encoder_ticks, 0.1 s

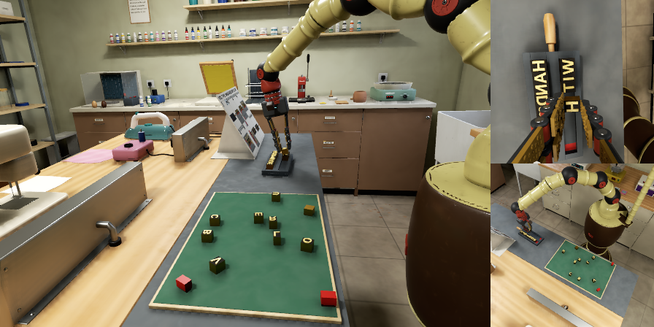R joints 26 42 22 60 -8 66 55, 643 -331 79, -21 -4 -98, -95 -23 21, 23. Torso joints 255. Base. Camera 246 772 400, 43 -84 -32, -89 -45 -4
2340,2526,2301,2727,1960,2795,2668,23,255,0,0,2048

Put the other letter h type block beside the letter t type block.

2338,2524,2303,2729,1960,2794,2670,18,255,0,0,2048
